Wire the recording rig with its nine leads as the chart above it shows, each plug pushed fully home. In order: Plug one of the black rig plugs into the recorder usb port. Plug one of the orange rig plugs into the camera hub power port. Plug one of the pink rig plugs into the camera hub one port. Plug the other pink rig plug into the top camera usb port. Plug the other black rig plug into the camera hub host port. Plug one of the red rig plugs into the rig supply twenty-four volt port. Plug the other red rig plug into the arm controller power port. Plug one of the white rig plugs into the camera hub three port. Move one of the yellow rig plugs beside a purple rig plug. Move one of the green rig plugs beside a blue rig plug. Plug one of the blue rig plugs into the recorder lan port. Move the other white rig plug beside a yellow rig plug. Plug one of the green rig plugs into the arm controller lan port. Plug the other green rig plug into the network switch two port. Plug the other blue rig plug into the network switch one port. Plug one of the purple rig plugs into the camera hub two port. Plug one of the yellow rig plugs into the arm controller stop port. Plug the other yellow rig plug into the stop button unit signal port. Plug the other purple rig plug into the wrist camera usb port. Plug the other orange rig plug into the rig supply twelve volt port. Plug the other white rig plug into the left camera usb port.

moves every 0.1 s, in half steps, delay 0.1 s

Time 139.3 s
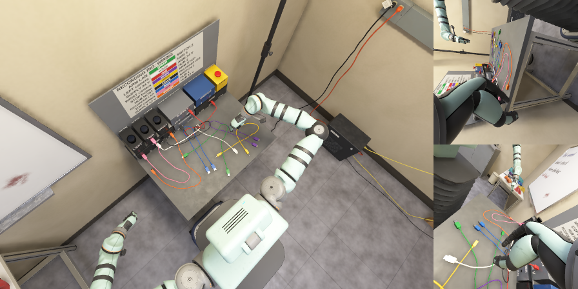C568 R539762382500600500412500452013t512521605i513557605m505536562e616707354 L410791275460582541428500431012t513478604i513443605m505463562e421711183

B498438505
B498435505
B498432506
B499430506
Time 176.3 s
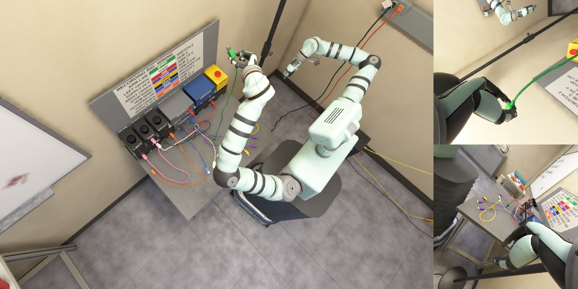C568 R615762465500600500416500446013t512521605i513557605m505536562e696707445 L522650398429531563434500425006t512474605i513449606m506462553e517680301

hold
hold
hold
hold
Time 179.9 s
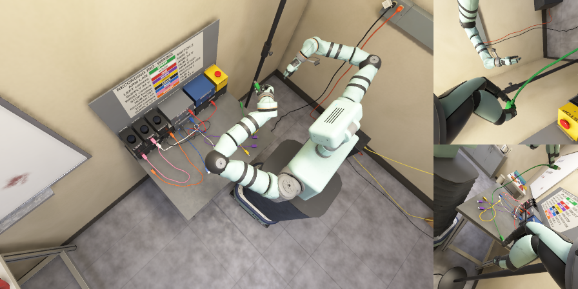C568 R615762465500600500416499446013t512521605i513557605m505536562e696707445 L559718411453555569417500444004t513473604i514449606m506462553e510697316

L476584492490500494500
L458584502492498494500t502487496i501515494
L448584509492496494500t501493498i500509497
L446586511492494494500t501494499i500508498
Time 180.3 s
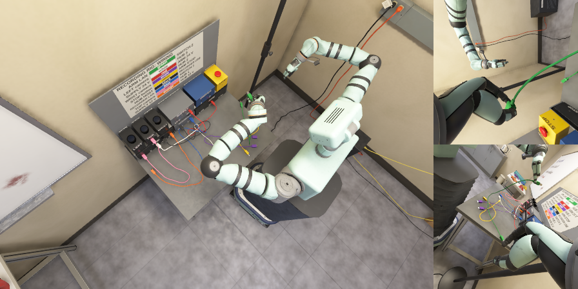C568 R615762465500600500416500446013t512521605i513557605m505536562e696707445 L553737411455562565418500443005t513473604i513449606m506462553e506709315

L446586513492494496500i501507498
L444586513492496496500t501492498i501508497
L444584513492496494500
L444586511494494494500t501493498i501507498
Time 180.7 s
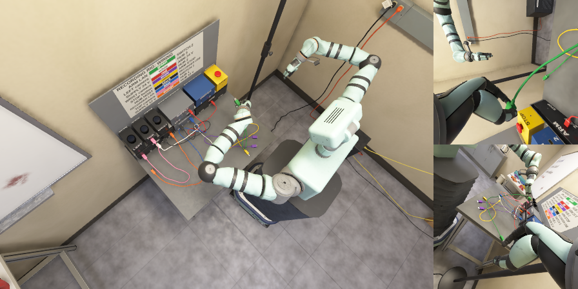C568 R615762465500600500416500446013t512521605i513557605m505536562e696707445 L540757414456568559420500440006t514474604i513449606m506462553e504721313

L444586511494494494500t501491497i502509497
L444584513494496494500t501489497i502511497
L444582513492496496500t501488496i502513496
L446580511492494496500t501486496i502515495
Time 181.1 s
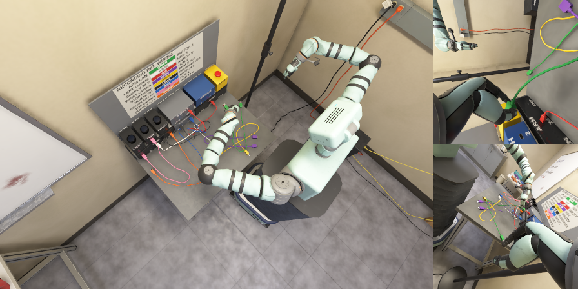C568 R615762465500600500416500446013t512521605i513557605m505536562e696707445 L528777417457573553422500437005t514473604i513449606m506462553e503731312

L446574509494494494500t501485495i503516494
L446570509494494494500t501484494i503517493
L446564509494494494500
L448558507494496494500
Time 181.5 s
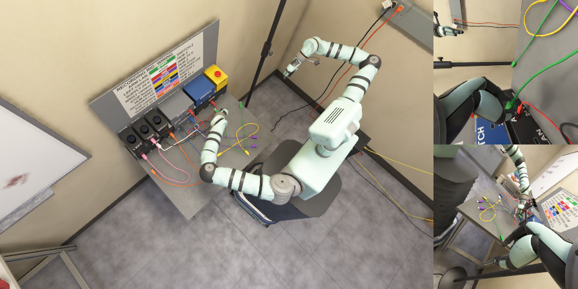C568 R615762465500600500416500446013t512521605i513557605m505536562e696707445 L516795420459578547425500434005t514473604i514449606m506462553e505737315

L452552507496496496500
L458546506496496496500
L468536508
L478528508498498500500
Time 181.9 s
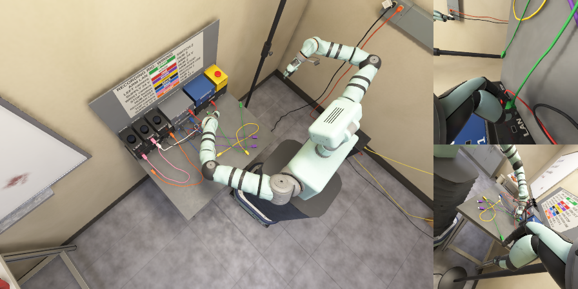C568 R615762465500600500416500446013t512521605i513557605m505536562e696707445 L506807422461581543427501432005t514473604i514450605m506462553e507744319

L486520506
L492510504
L498504500500500500500t501489496i501511496
Lt500493498i500506498
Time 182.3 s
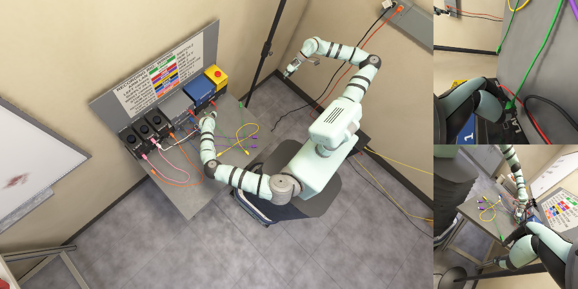C568 R615762465500600500416500446013t512521605i513557605m505536562e696707445 L503811424460582542427500432005t514473604i514450605m506462553e509749322

hold
Li501507498
hold
hold
L500494498
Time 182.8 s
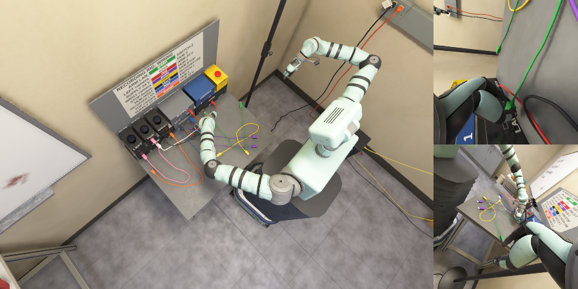C568 R615762465500600500416500446013t512521605i513557605m505536562e696707445 L503811424461582542427500432006t513474604i513449606m506462553e509750322

hold
hold
hold
L494498506502500498500
L488498514504500498500
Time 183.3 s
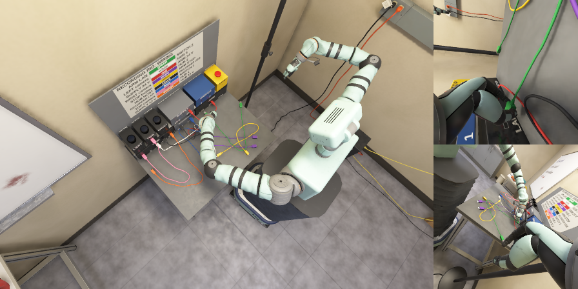C568 R615762465500600500416500446013t512521605i513557605m505536562e696707445 L502811424461582542427500432006t513474604i513449606m506462553e510750323

L486500516504500498500i502509497
L484500514504500496500i501508498
L486498512t501491498i502509497
L490496508t501489497i501511497
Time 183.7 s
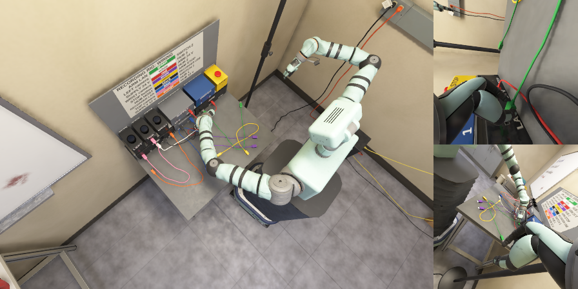C568 R615762465500600500416500446013t512521605i513557605m505536562e696707445 L499811428463582544427504432006t513474604i513449606m506462553e513755327

L494494504t501493498i501507498
L496492502
L496492500t500493498
Lt499492498i501510497
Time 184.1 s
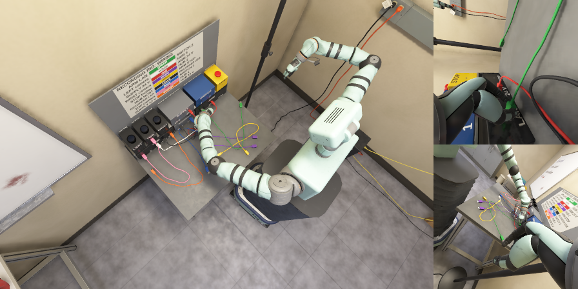C568 R615762465500600500416500446013t512521605i513557605m505536562e696707445 L498811430463582544427504432005t514474604i513449606m506462553e514755328

Lt499490497i501512496
Lt500488496i502513495
L496496500t500483494i503518493
L490496502t502472487i506527486m500500501
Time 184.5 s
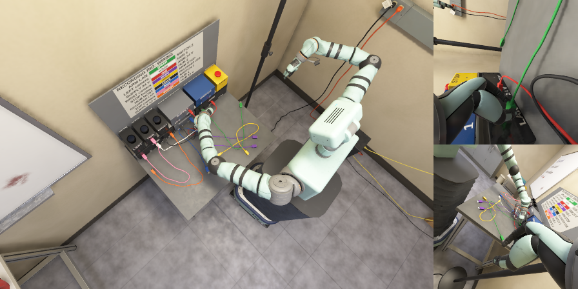C568 R615762465500600500416500446013t512521605i513557605m505536562e696707445 L498811430463582544427504432005t514474604i513449605m506462553e514755328

L484496506t503466482i507533480
L484498506
L484498504t503467482i507534479
L482500504m500500499
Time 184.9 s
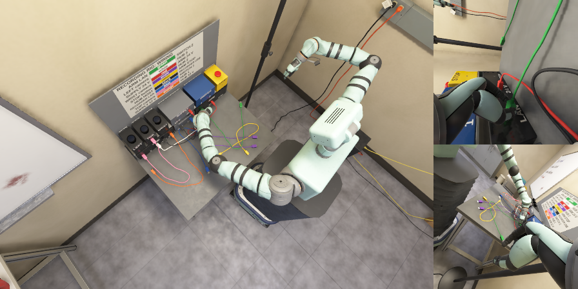C568 R616762465499600500416499446013t512521605i513557605m505536562e696707445 L496811431463582544427504432003t515472603i514449605m506462553e515755330

L482500506
Lt503468482i507535478
L490498502
L496496500
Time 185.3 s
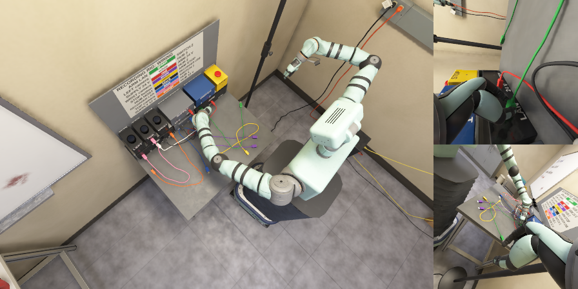C568 R616762465500600500416499446013t512521605i513557605m505536562e696707445 L495811432464582545426504432003t515471603i514449605m506462553e517756332

L502496496
L502496496
L500496496
hold
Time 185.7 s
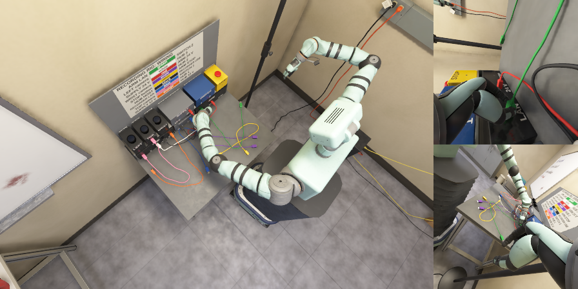C568 R615762465500600500416500446013t512521605i513557605m505536562e696707445 L496811431463582544427504432003t514472603i513449605m506462552e516755331

hold
Lt502474489i505528486
Lt501491497i502510497
Lt500501500i500499500
Lt500501500
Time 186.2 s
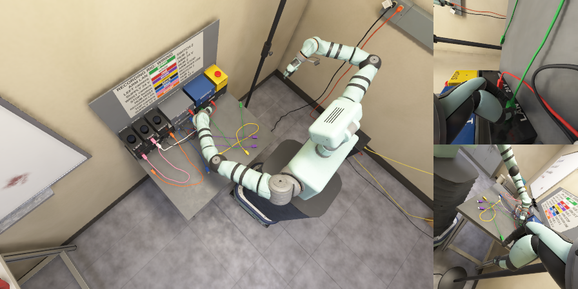C568 R615762465500600500416500446013t512521605i513557605m505536562e696707445 L496811431463582544427504432004t514473604i514449606m506462552e515755331

Lt500501500i499499500
Lt500502500i500499500
Lt500504500i500496500m500500501
Lt499504500i500496499m500500502
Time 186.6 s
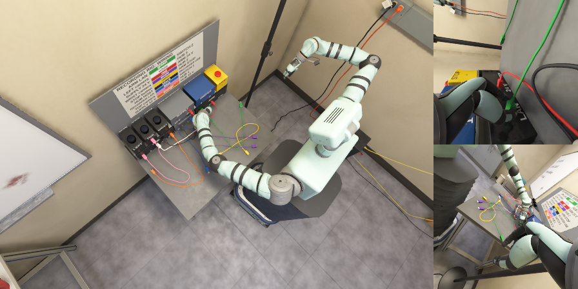C568 R615762465500600500416500446013t512521605i513557605m505536562e696707445 L495811431463582544427504432009t514476604i513445606m506462553e515755331

Lm500502506
Lt499501501i499499500m500501507
L502494496m499501506
L506486492m499500504e490486494
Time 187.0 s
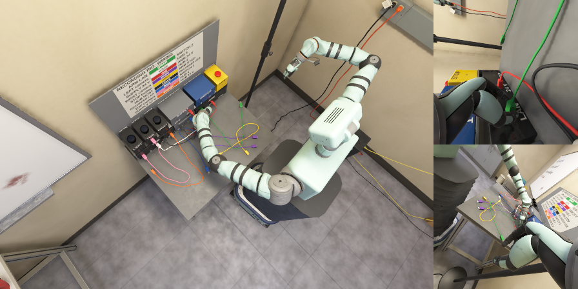C568 R615762465500600500416500446013t512521605i513557605m505536562e696707445 L495811431463582544427504432013t513478604i513442605m506464559e515755331

L512476486i500501500
L528470484500504500500
L546468485500510500500
L568474495500520500500
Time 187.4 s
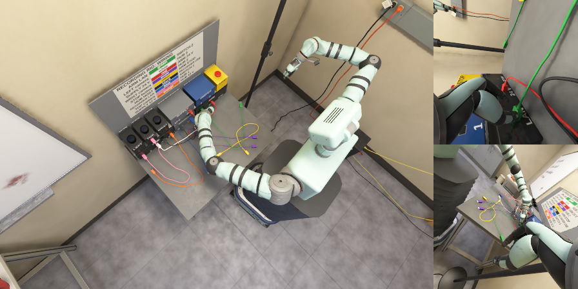C568 R615762465500600500416500446013t512521605i513557605m505536562e696707445 L500806429463581545426504433012t513478605i513442606m505464562e512751327

L588482509498526500500
L598490523498530500500
L600494531498532500500
L598496535500534500500e533508552
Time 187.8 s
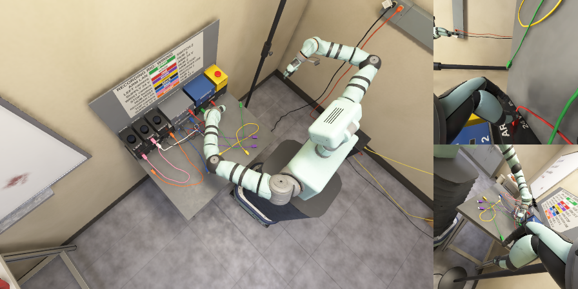C568 R615762465500600500416500446013t512521605i513557605m505536562e696707445 L519803433472582551414502449012t513478605i513443606m505464562e512749328

L598496537500534500500e539508558
L594498535500532502500
L590502533500532502500
L580508527500532502500
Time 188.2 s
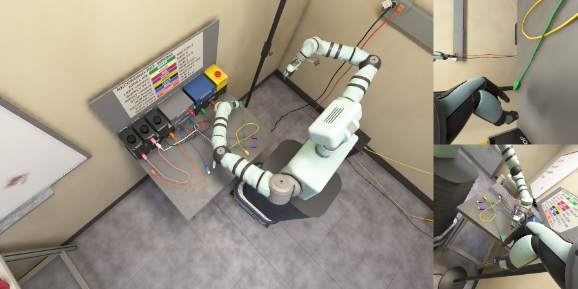C568 R615762465500600500416500446013t512521605i513557605m505536562e696707445 L541804442485582556404501472012t513478605i513443606m505464562e520752340

L568516521500530502500
L552518513500526502500
L538514508500520500500
L520506502500510500500
